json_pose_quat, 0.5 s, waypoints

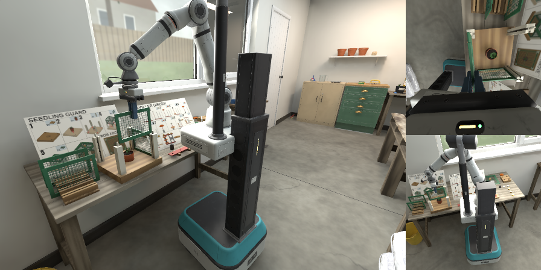R 159 446 1001, 0 0 -100, 98 20 0, 4. Base. Camera -638 767 1209, 69 -64 -35, -68 -73 0
{"arm": {"position": [0.159, 0.446, 1.001], "rotation": [0.001, -0.631, -0.776, -0.001], "gripper": 0.004}, "base": [0.000, 0.000, 0.000]}

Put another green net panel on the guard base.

{"arm": {"position": [0.158, 0.446, 0.988], "gripper": 0.000}}
